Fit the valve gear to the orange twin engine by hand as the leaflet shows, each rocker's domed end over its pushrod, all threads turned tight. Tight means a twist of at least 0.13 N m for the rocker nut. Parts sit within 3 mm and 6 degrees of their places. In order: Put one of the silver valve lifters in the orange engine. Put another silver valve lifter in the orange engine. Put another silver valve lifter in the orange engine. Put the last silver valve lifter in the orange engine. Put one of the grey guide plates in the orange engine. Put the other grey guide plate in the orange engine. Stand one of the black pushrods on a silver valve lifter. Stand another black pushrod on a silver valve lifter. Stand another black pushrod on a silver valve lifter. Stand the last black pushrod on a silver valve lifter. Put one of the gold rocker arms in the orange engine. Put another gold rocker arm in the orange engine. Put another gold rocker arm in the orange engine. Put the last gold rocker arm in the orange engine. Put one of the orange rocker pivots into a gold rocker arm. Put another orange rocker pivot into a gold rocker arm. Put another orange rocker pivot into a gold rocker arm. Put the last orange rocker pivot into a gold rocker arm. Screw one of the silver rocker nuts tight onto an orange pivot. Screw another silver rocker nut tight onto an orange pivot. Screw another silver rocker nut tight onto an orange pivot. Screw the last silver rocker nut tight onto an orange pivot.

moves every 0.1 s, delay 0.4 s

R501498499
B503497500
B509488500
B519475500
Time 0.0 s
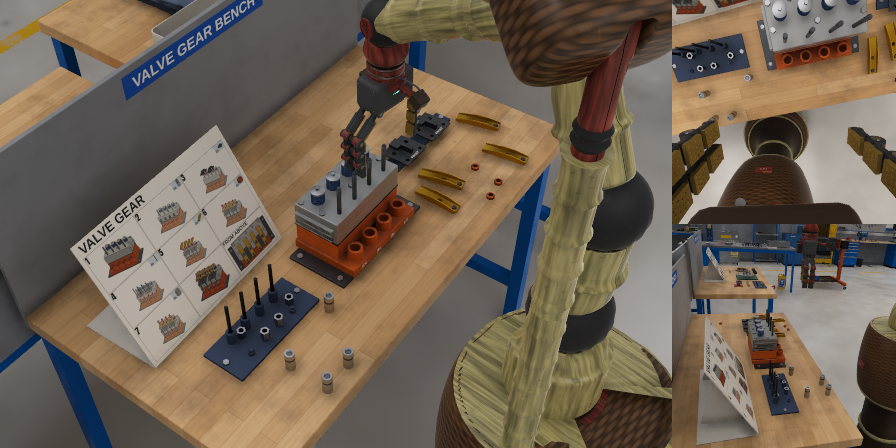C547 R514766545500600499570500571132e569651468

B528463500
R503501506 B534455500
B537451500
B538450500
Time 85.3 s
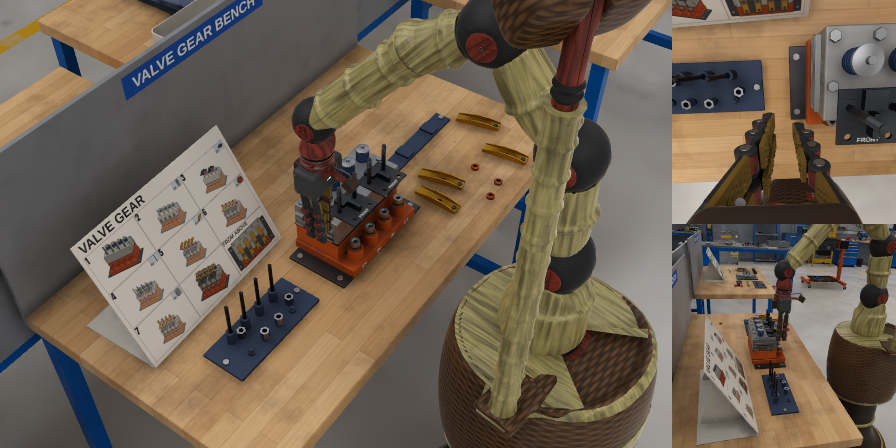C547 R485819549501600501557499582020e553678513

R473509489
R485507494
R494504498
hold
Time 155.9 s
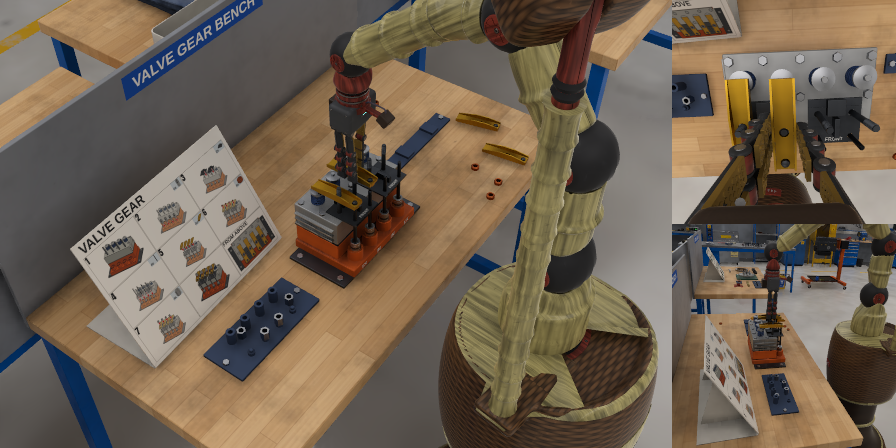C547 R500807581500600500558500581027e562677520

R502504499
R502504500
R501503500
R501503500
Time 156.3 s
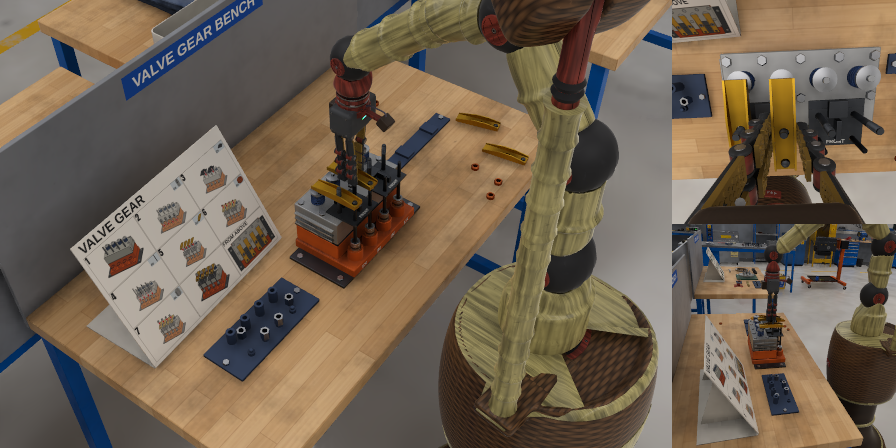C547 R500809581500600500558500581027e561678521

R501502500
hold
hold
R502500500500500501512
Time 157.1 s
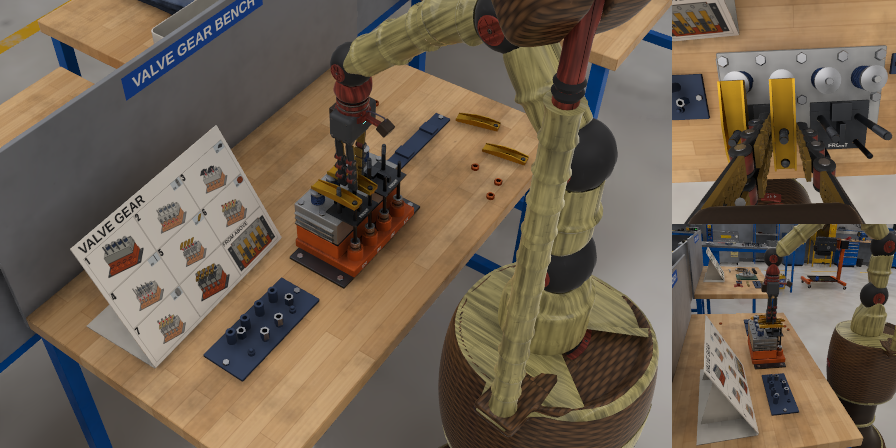C547 R500812581500600500558500582027e560679522

hold
R501497500
R501495500
R502491500
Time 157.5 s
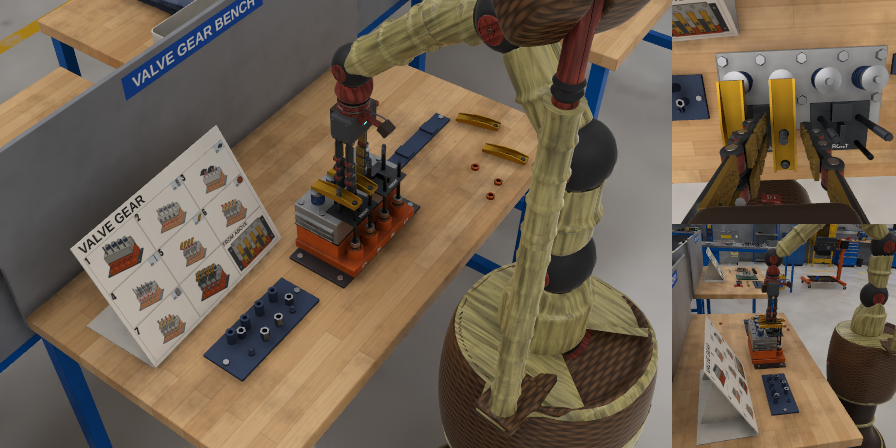C547 R500812581500600500558500582039e560679522

R504485500
R511480502
R522475506
R535474511
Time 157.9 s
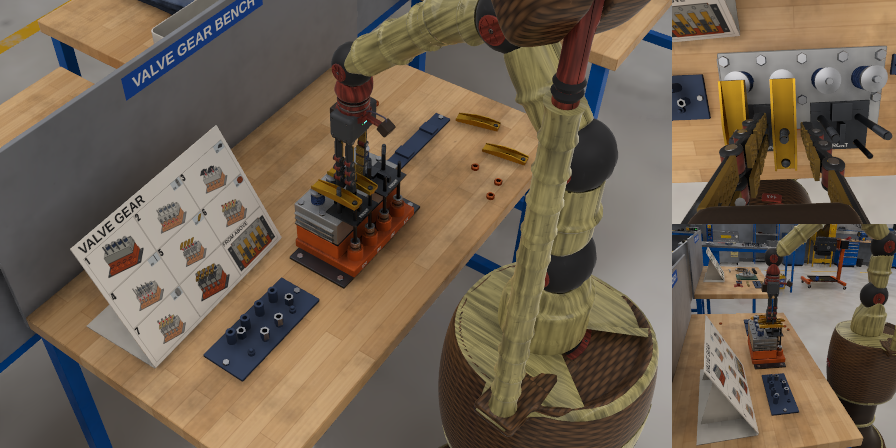C547 R500811580500600500558500582039e561679522

R545476516
R551482521500499499500
R553490526500498499500
R553499529500497499500
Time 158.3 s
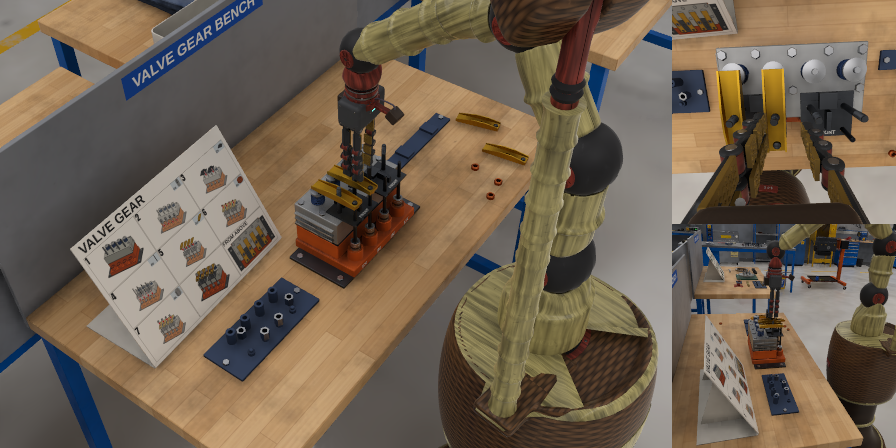C547 R506804582499600500558501582039e565676518

R551507532500497499500
R549513533
R547518534501498498500
R546522534501497498500
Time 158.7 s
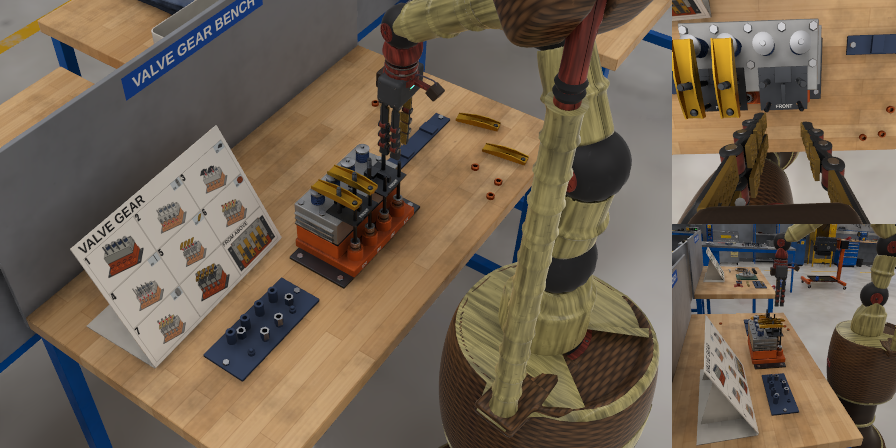C547 R525798591499600499556501583039e574674515

R544525534501497499500
R542528534501498499500
R540530534501498499500
R538532534501497499500
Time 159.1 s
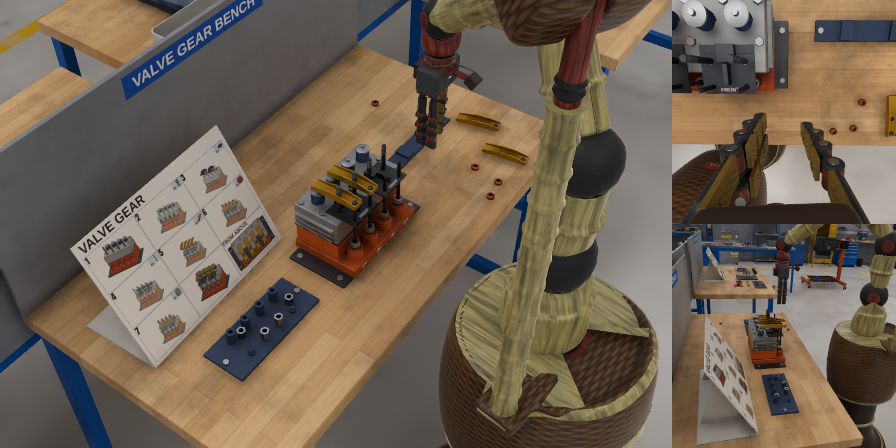C547 R544803605499600499554501584039e576675522

R537533534501497499500
R537533533501498499500
R537533533501498499500
R537533533502497499500
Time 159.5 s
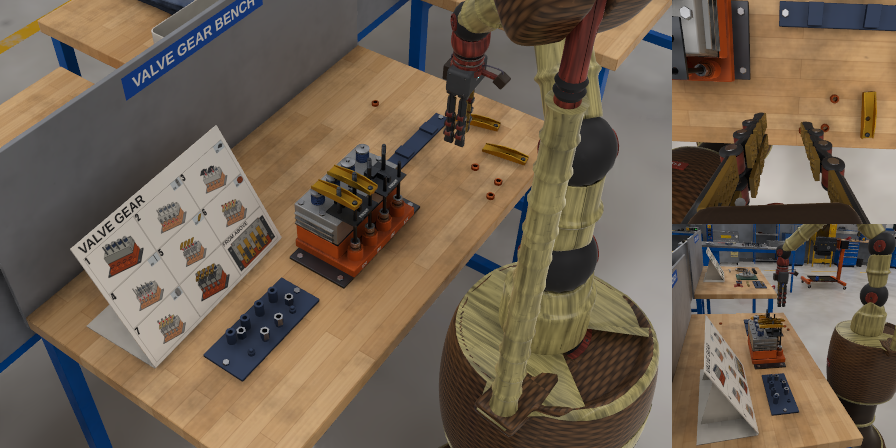C547 R560815619499600499551502586039e578680536

R536534533
R536534532501498499500
R534534530
R530531526
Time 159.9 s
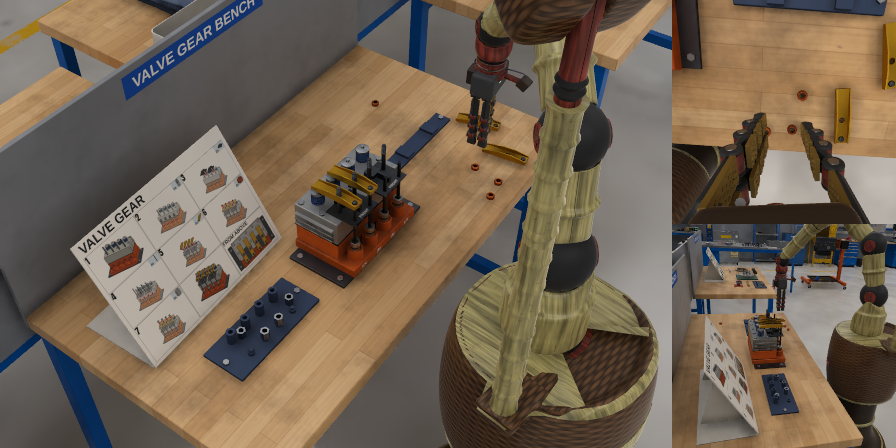C547 R572827631499600499548502587039e582689552

R523526520
R515519513
R507511506
R502505502
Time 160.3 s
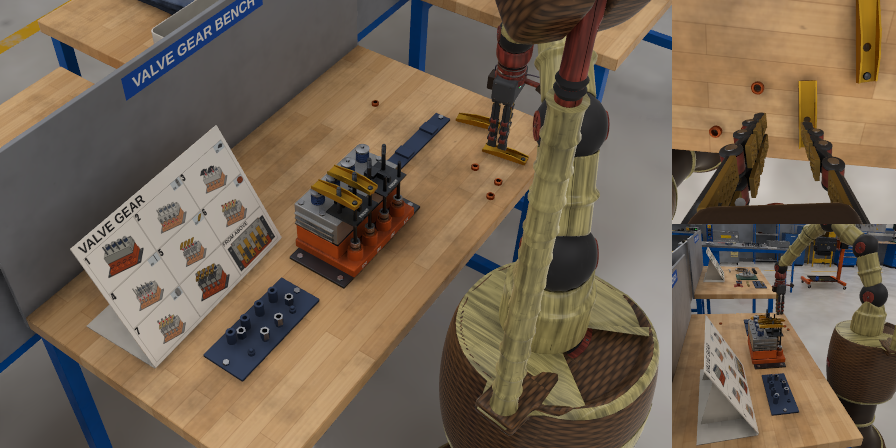C547 R586840645499600499546502589039e587700567

hold
R500499499
hold
hold
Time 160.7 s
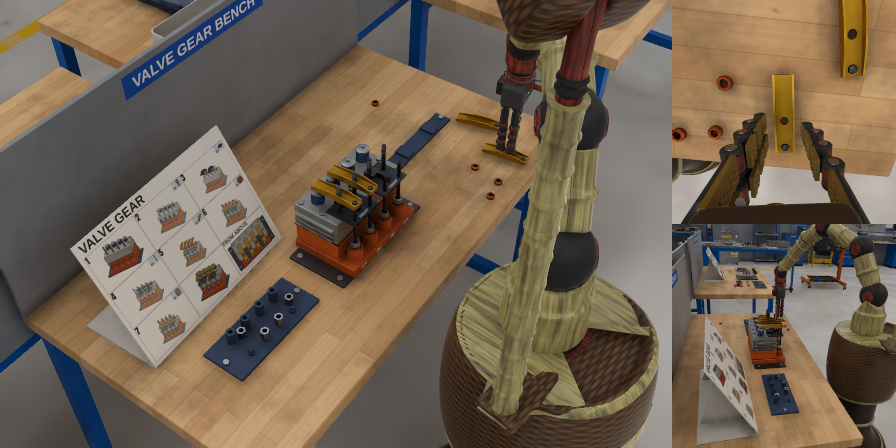C547 R593849651500600499546501589039e591708574

hold
hold
R499498498
hold
R499498498
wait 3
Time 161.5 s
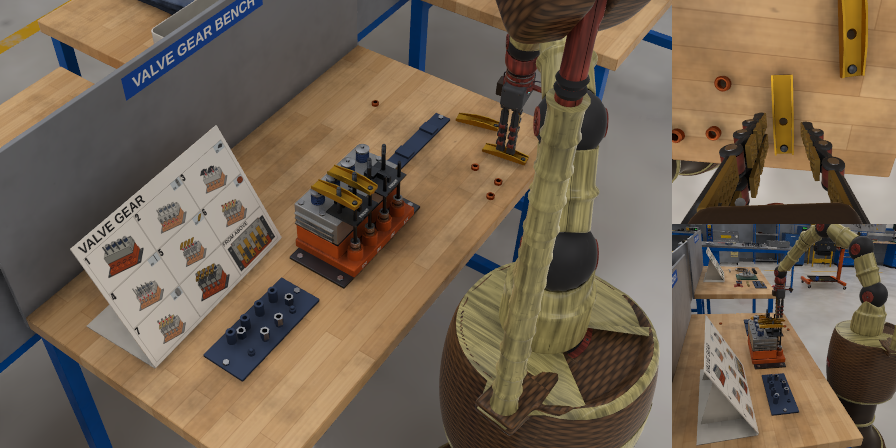C547 R593850652500600500546500589039e591708575

R499503499
R499509499
R499514499500501500500
R500513500
R500512500
R500509499
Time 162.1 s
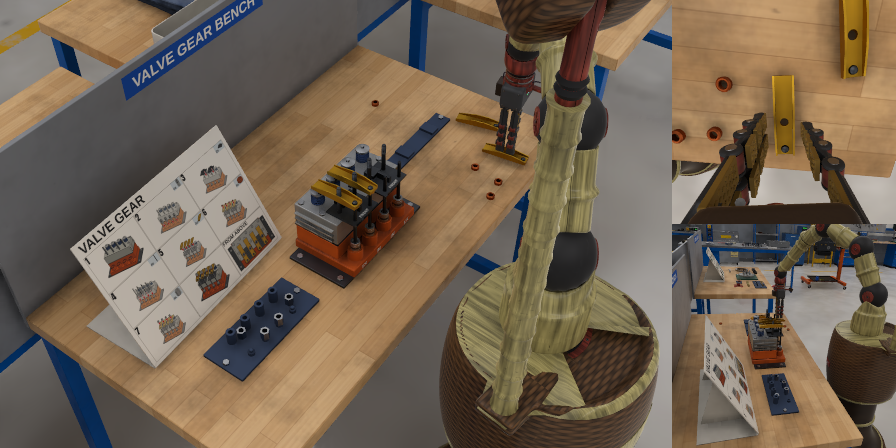C547 R593850651500600500546500589039e590708575

R500505498
R500500498501500500500
hold
hold
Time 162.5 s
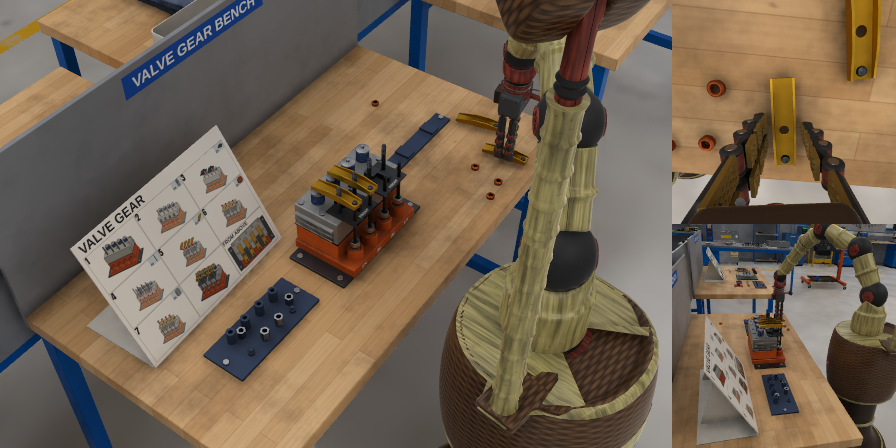C547 R593856652500600499547501588039e590712578

R500498499
R500498499500500500479
hold
R500498499
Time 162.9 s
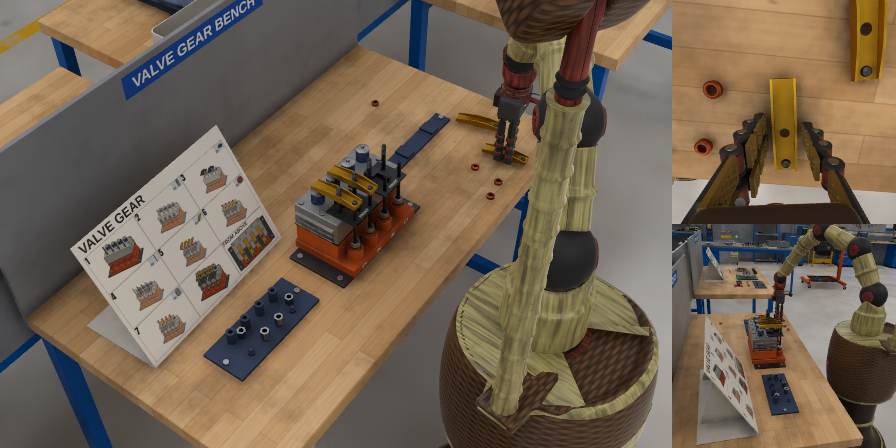C547 R593858651500600500547500588039e590713578

hold
hold
hold
hold
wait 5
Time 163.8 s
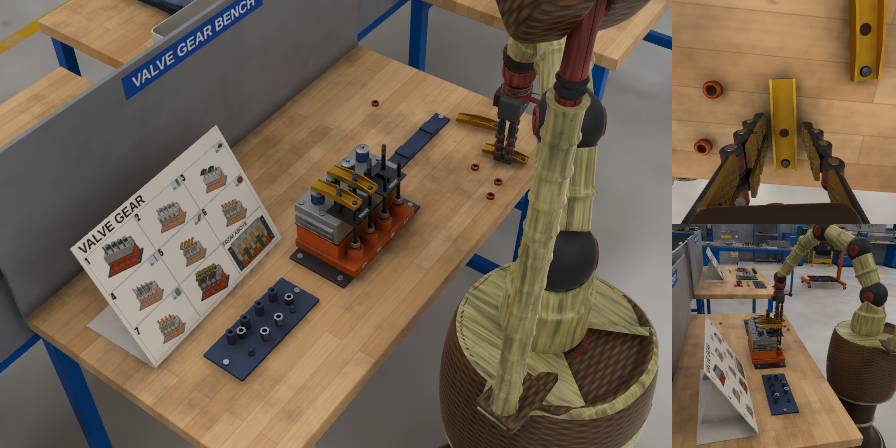C547 R593858652500600500547500588037e590713578

hold
hold
R500497499
R500495499
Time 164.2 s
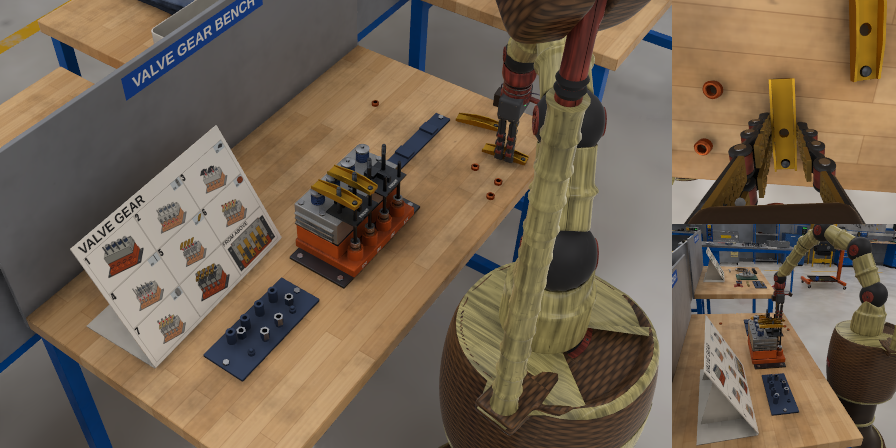C547 R593858652500600500547500588027e590713578

R497490497
R493483492
R486475486
R478468479
R471464474500501500500
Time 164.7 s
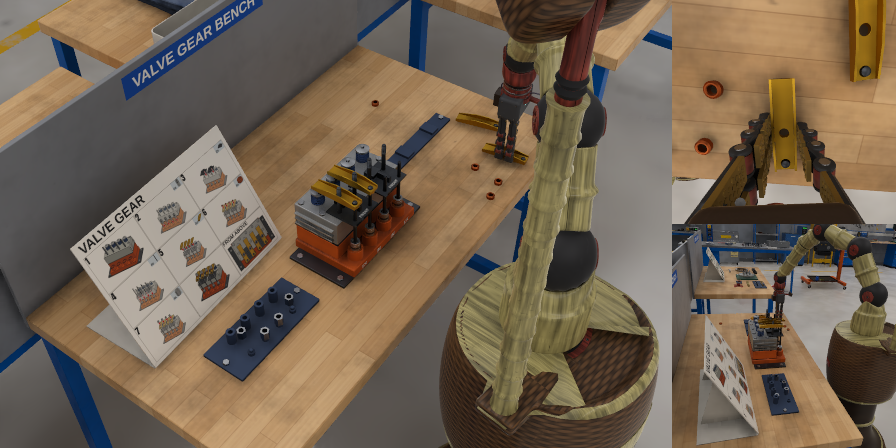C547 R593857652500600500547500588026e590712578

R469463471
R467463470499502501500
R467463470499502501500
R467463469499503501500
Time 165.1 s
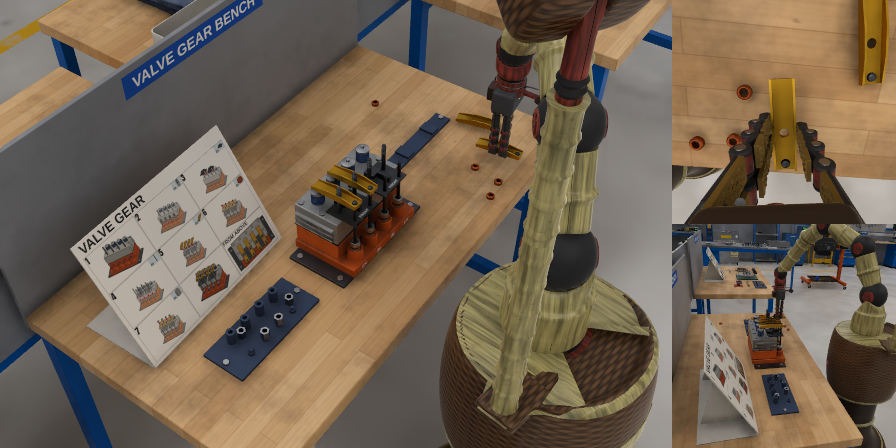C547 R588849647500600500547500588026e588705572

R467464469
R466464469499502500500
R465464469499502500500
R464465469499503500500
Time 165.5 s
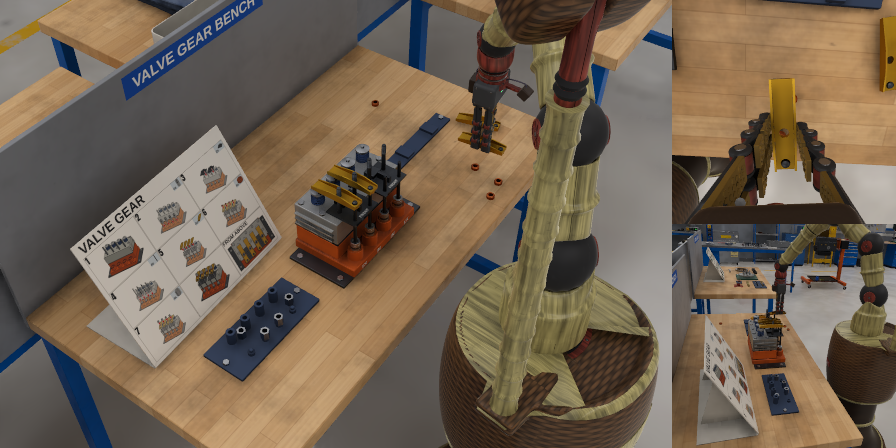C547 R573833634500600501549499587026e582694558

R463466469
R462468469499502501500
R460470470499502501500
R458473469498503501500
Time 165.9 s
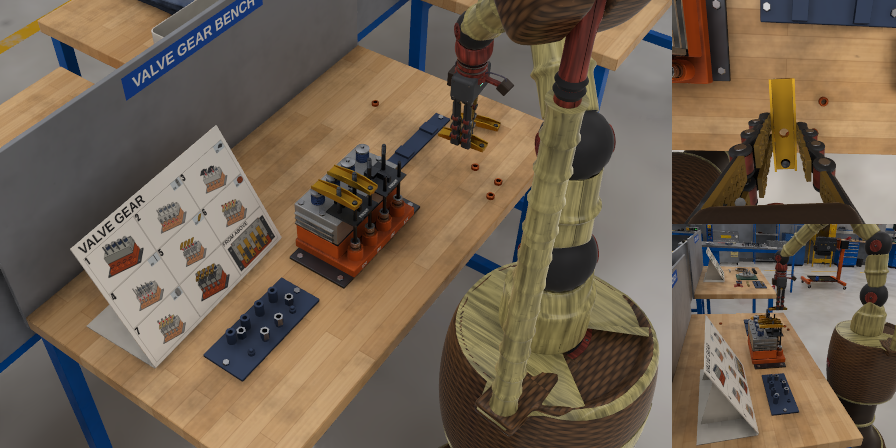C547 R560820622501600501552499586026e578684543

R456475471
R454480472499502501500
R452485473499502501500
R451490475
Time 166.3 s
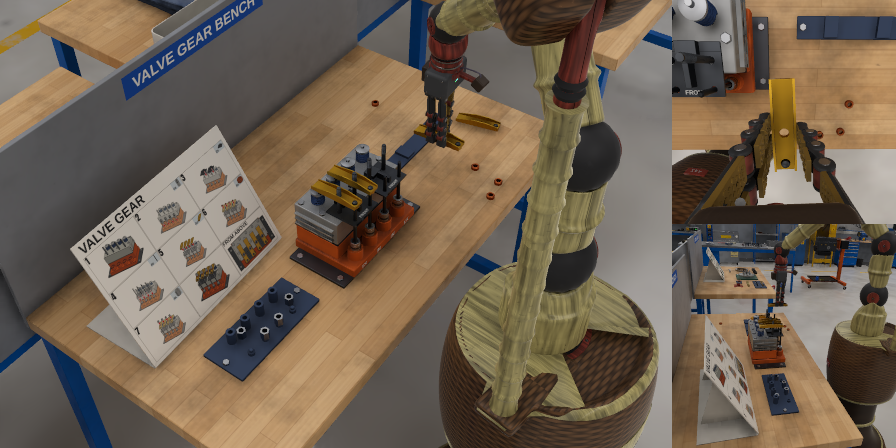C547 R545808609501600500555499584026e575678530

R451495479499501501500
R456500483
R465503488
R476503493
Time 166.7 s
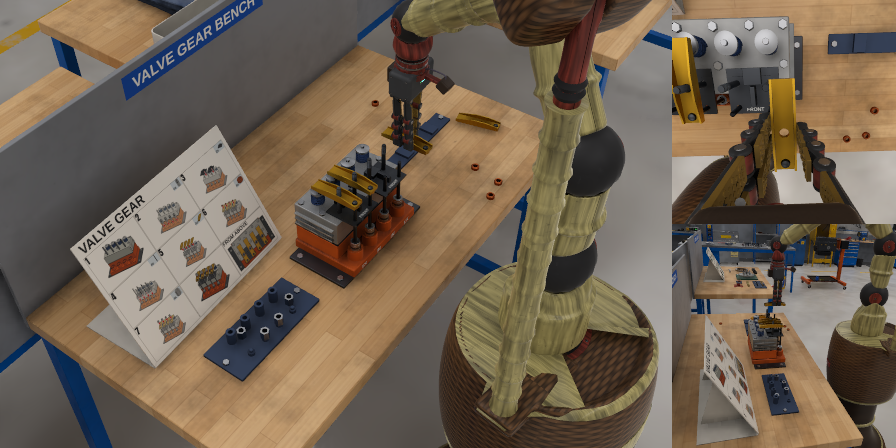C547 R526801598501600500557500582026e572676522

R488502496
R495499499
hold
hold
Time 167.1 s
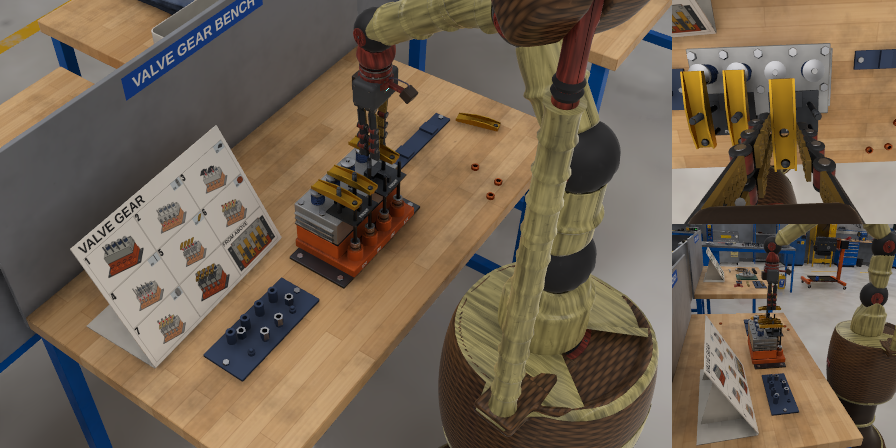C547 R510802592501600499557500582026e567677522

hold
hold
hold
R502499500
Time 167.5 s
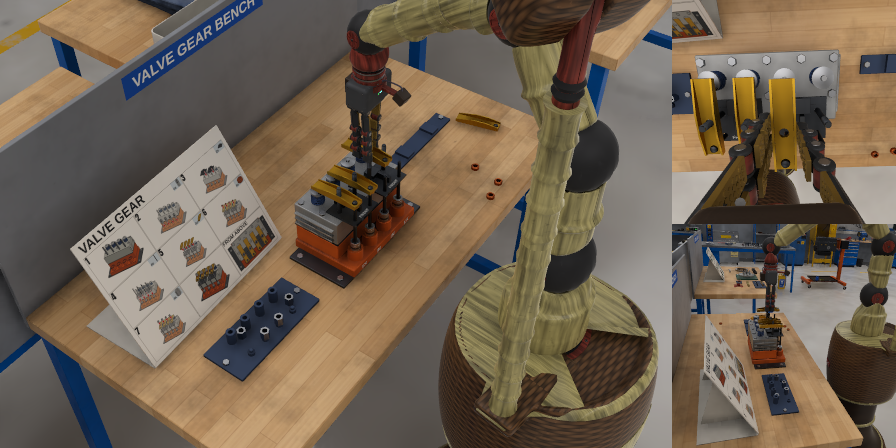C547 R508802591500600499558501582026e565677523

hold
hold
R502498500
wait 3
R501500500501501500500
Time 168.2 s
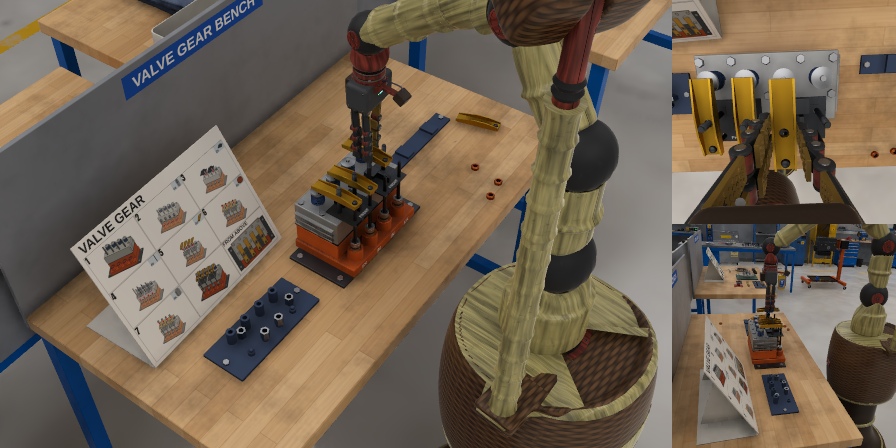C547 R508802591500600499557501582026e565677523

R501502500
R501504500
R501504500
R501504500501500499500
R501503500
R501504499
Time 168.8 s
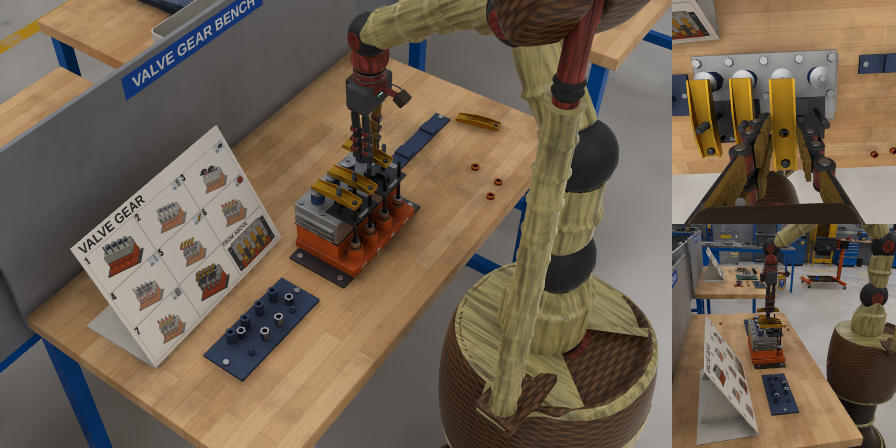C547 R508803591500600500558500581026e565677523

R501504499
R501504499
R501504500
R502504500
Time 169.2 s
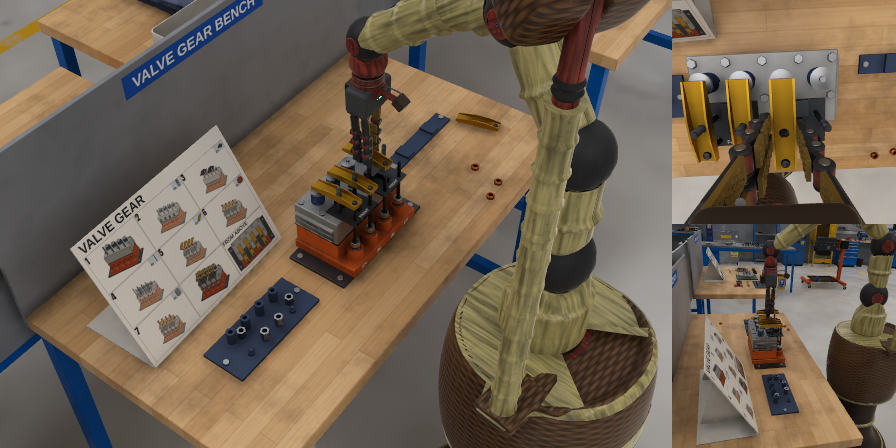C547 R508806592501600501558499581026e564678524

R502504500
R501503500
R501503499
R501503499
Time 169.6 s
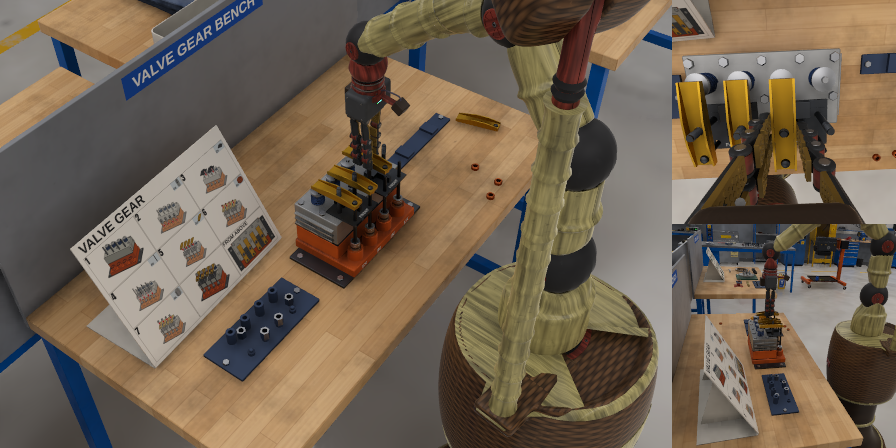C547 R508808592501600500558499581026e563679524

R501504499
R501503500
R501503500
hold
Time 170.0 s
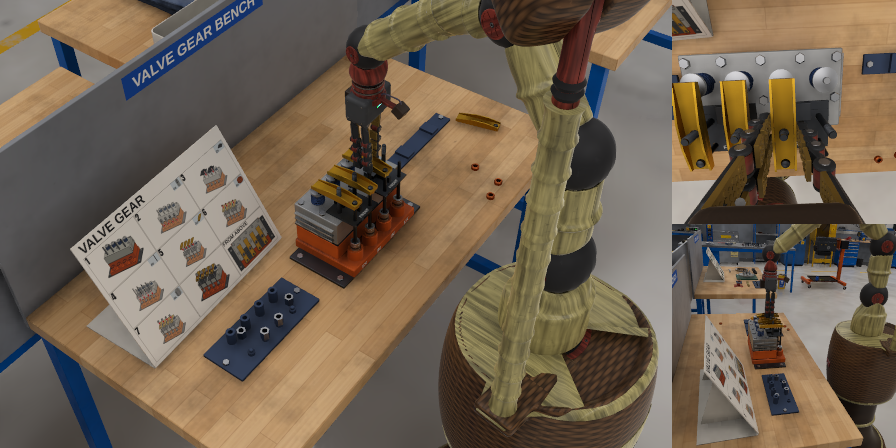C547 R508810592501600501558499581026e562679525

hold
hold
R501499500500500501512
hold
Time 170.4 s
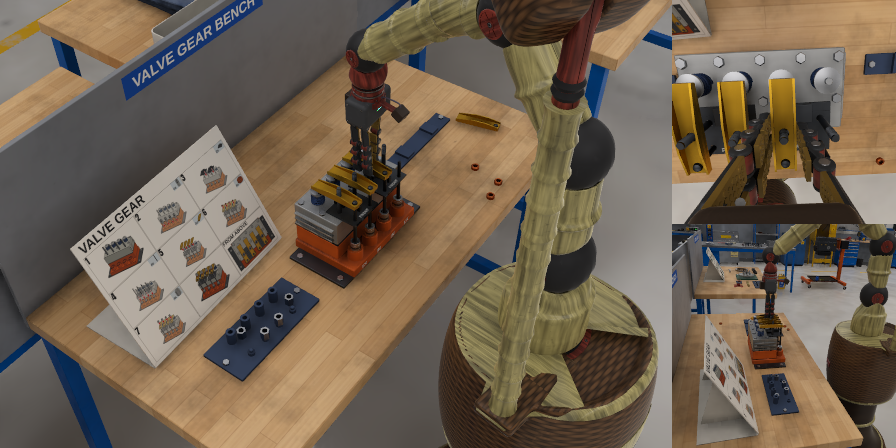C547 R508812592501600501558499581027e562680526

hold
R502499499500500500500
hold
hold
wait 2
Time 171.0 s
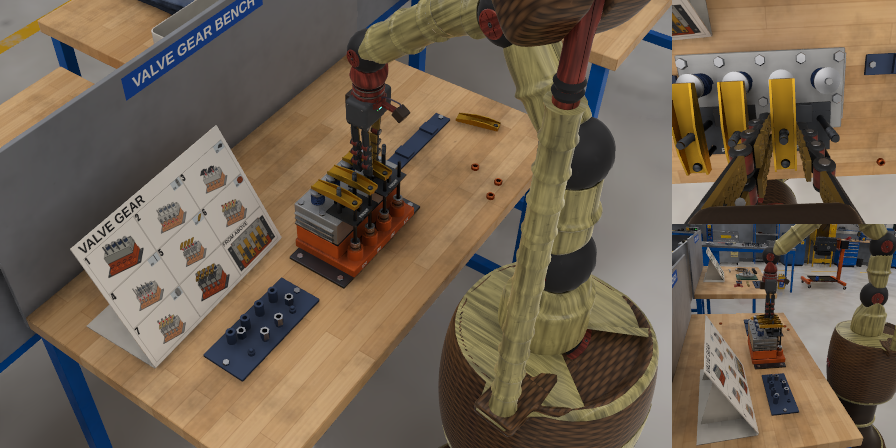C547 R508812592501600500558499581026e562680526

R501498500
R501496500
R501491499
R503485498
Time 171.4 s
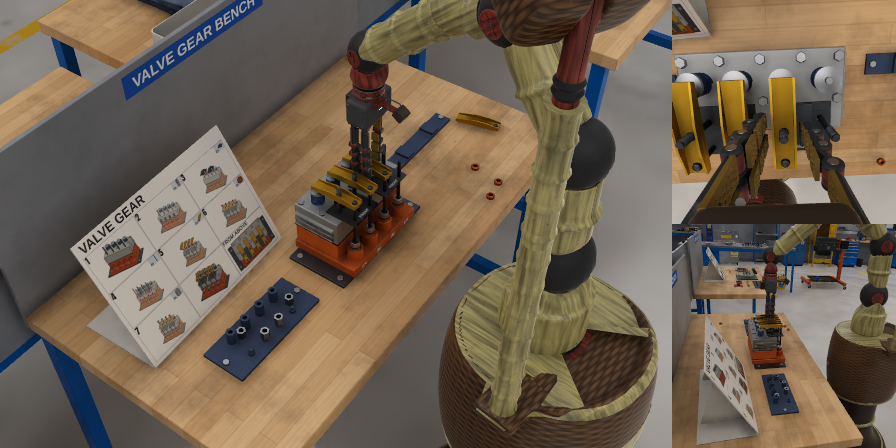C547 R508812591501600500558499581039e562680526

R510481496
R521481494
R532488499
R542497511500499500500
R546508524500498499500
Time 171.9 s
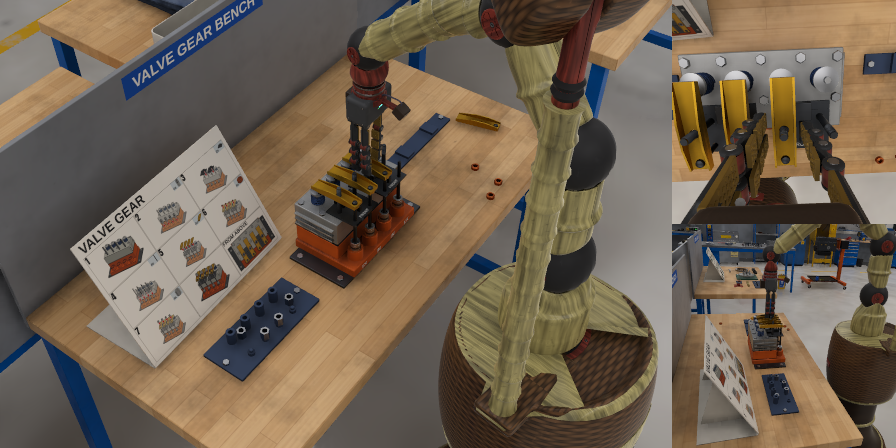C547 R508810591501600500558499581039e563679525

R546514533500497499500
R544518537500497499500
R543519538500496500500
R542521539500496500500
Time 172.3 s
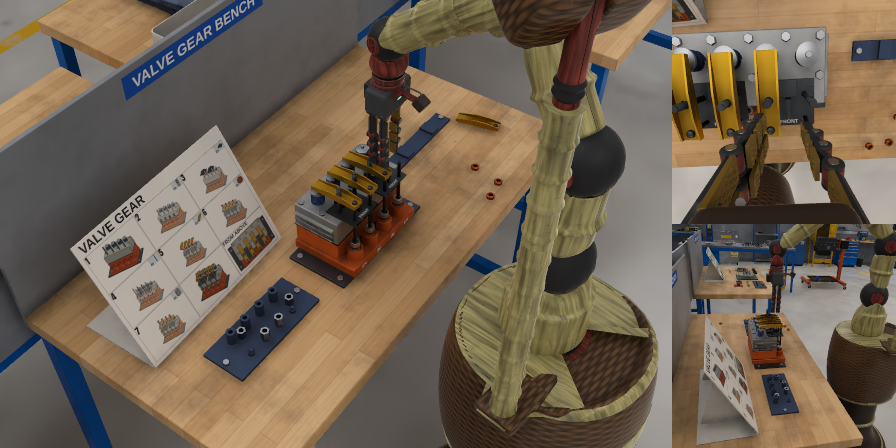C547 R519805592500600501558499582039e570676521

R541522539501496499500
R539522540501496499500
R538523540501496499500
R537523541501496499500
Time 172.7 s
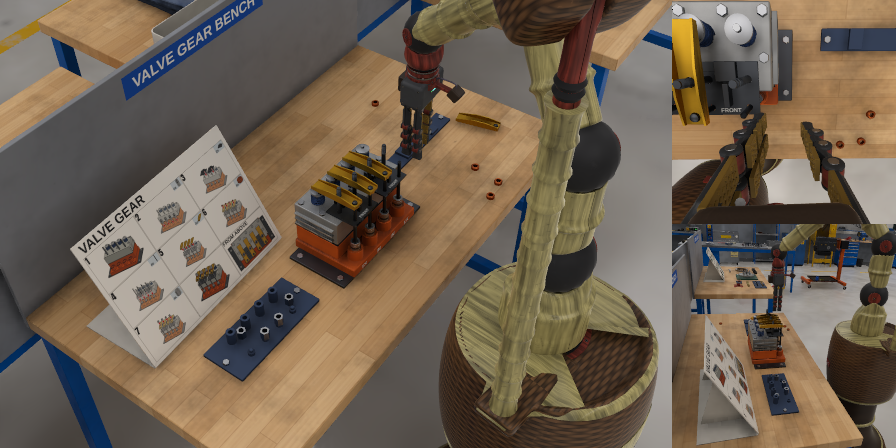C547 R537812606500600500554500584039e572679530

R535523542501496499500
R533522544501496500500
R532523544501497500500
R530523545501497499500
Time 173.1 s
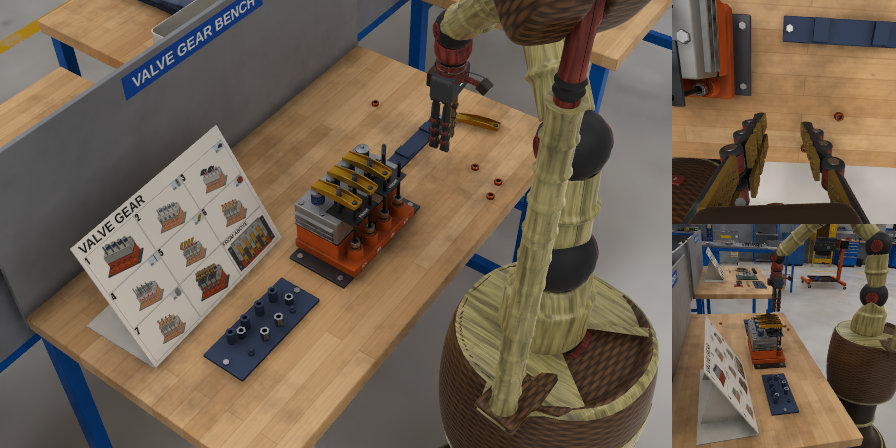C547 R552821623500600499549501587039e574685544

R528523547502496499500
R525522549502496500500
R522522550501496500500
R518521550501497499500
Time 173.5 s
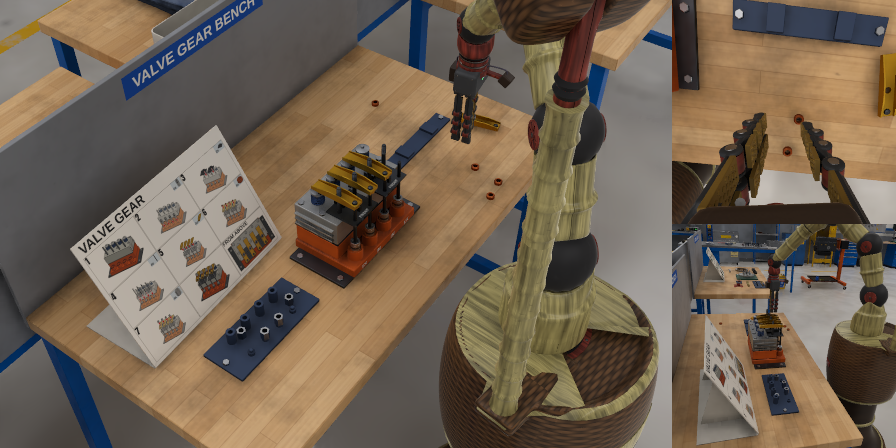C547 R564829638499600499545501589039e578695560

R513520551
R508517546502499500500
R504513538
R501507527
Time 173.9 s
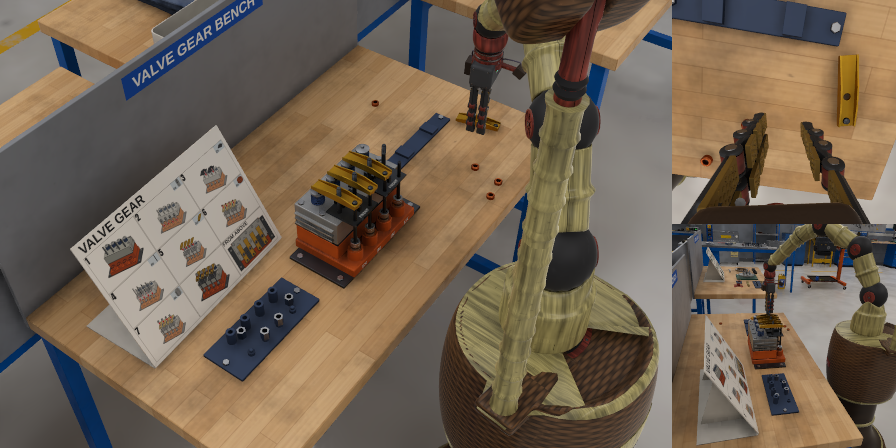C547 R575839657499600499541501591039e582708576

R499503515
R498500506
hold
hold
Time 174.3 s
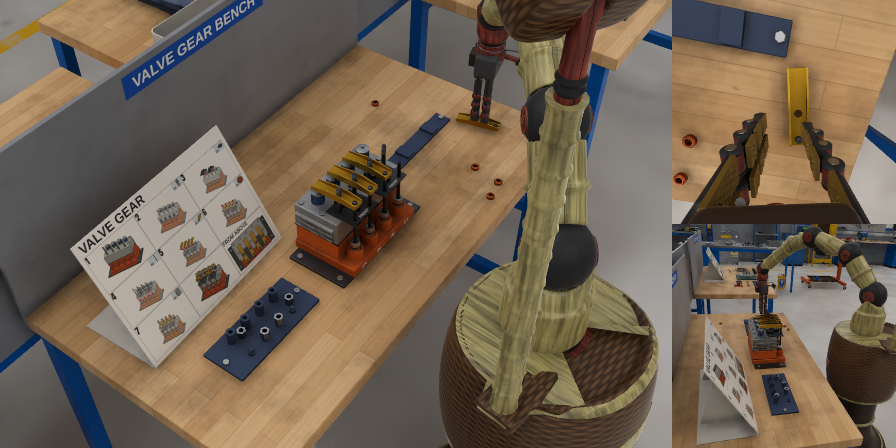C547 R579847677500600499538501592039e584723589

R500498499
hold
hold
hold
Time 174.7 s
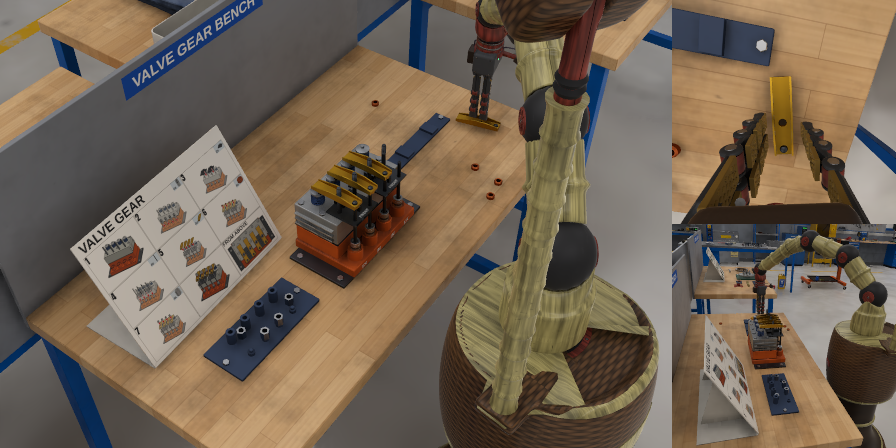C547 R579849683500600500538500592039e584727591

R499498498
R499497497
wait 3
R500504498
R500510498
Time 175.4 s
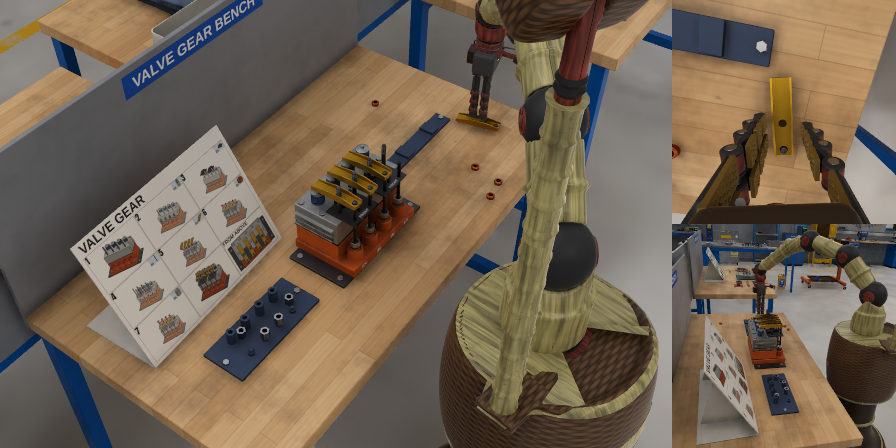C547 R579849683500600500538500592039e583727591

R500515498
R500515499
R500513498
R500510498
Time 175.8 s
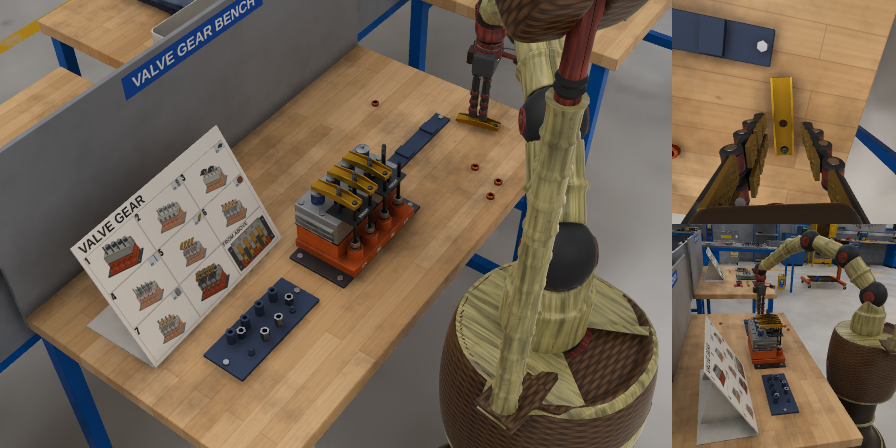C547 R579850683500600500538500592039e583727591

R500505498
hold
hold
hold
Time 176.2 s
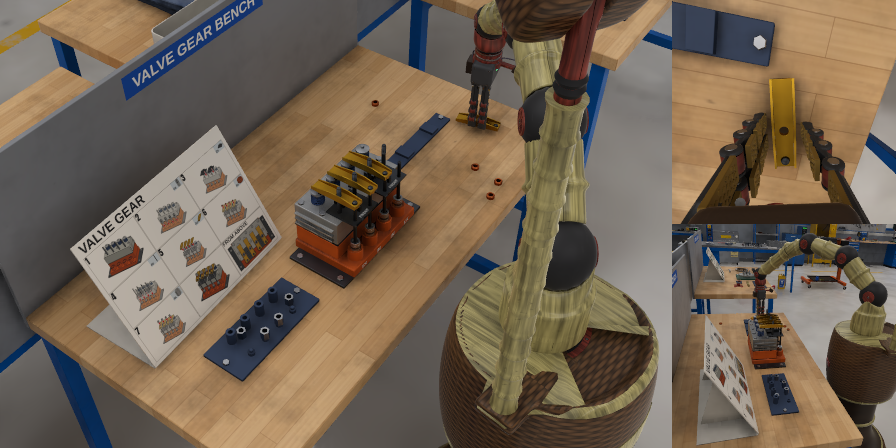C547 R579857682500600500538500592039e583730593

R500497499500500500479
hold
hold
hold
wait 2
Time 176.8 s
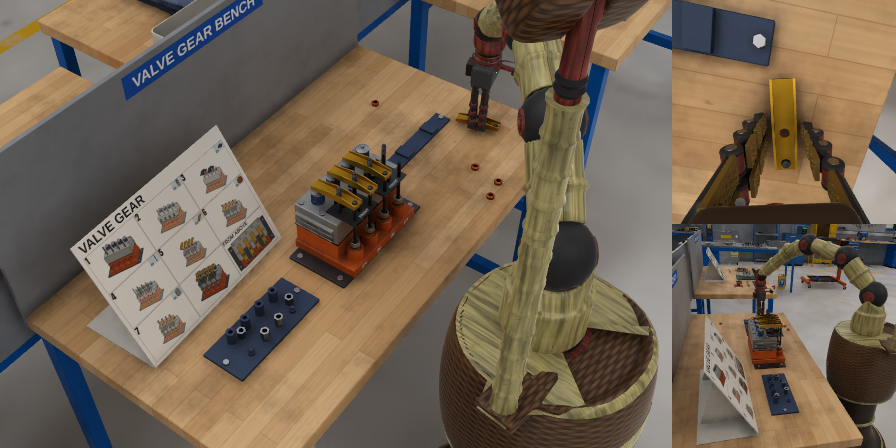C547 R579858682500600500538500592039e583731593

hold
hold
R500497498
R500495498
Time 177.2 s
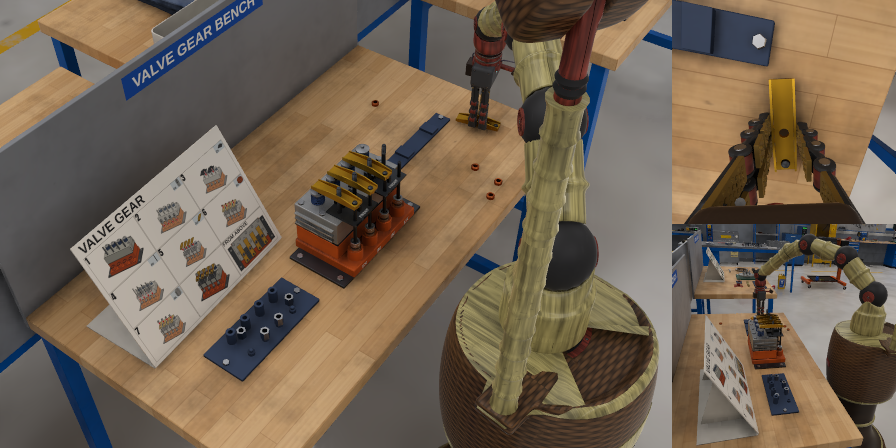C547 R579858682500600500538500592027e583731593

R498489496
R494480493
R488472484
R480466475500501500500
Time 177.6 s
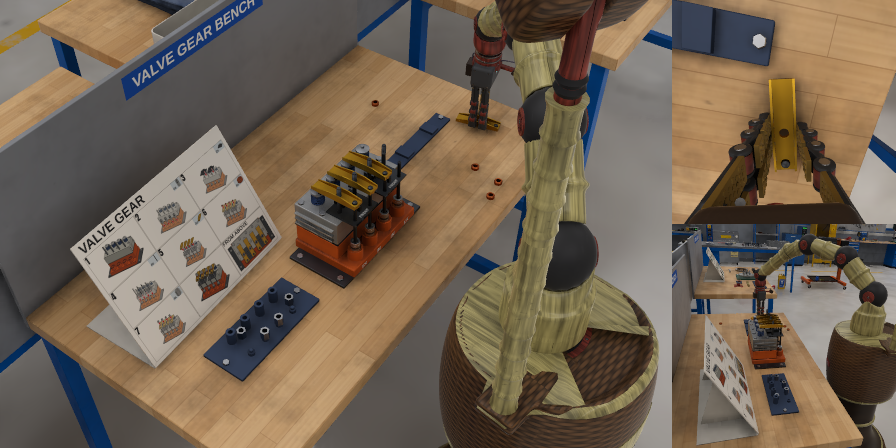C547 R579858682500600500538500592026e583731593

R474465466500502500500
R470465463499503500500
R468467460499504500500
R467469460499504500500
